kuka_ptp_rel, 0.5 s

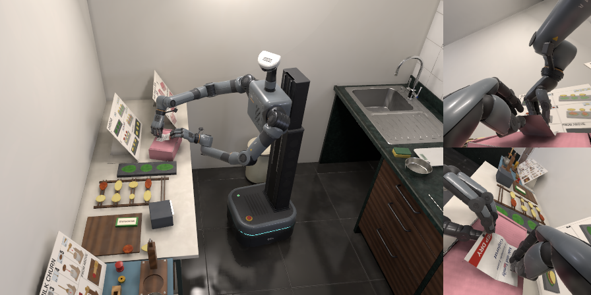R joints 49 48 -39 79 80 -63 -25, 684 -203 93, 0 0 -100, 61 80 0, 0, tips 15 39 123, 24 48 124, 6 49 124, -13 48 121. L joints 30 2 -58 63 -93 -58 146, 608 -155 123, 88 -39 -27, -41 -32 -86, 7, tips 17 -34 123, 24 -57 124, 6 -59 124, -13 -55 121. Torso joints 590. Base. Camera 884 1717 1475, -24 -75 -61, -96 29 3

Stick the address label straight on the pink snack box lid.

R: PTP_REL {A1 -0.07, A2 0.10, A3 0.02, A4 0.25, A5 -0.06, A6 0.01, A7 0.15}
L: PTP_REL {A1 -3.55, A2 2.81, A3 -0.75, A4 6.49, A5 0.00, A6 -0.43, A7 -2.69}
L: GRIP(0.0)
L: SET_thumb({thumb_x -0.7, thumb_y -1.0, thumb_z 0.1})
L: SET_index({index_x 0.1, index_y 1.6, index_z -0.1})
L: SET_middle({middle_x 0.0, middle_y 0.9, middle_z 1.2})
L: SET_ring({ring_x 0.2, ring_y 2.5, ring_z 0.1})
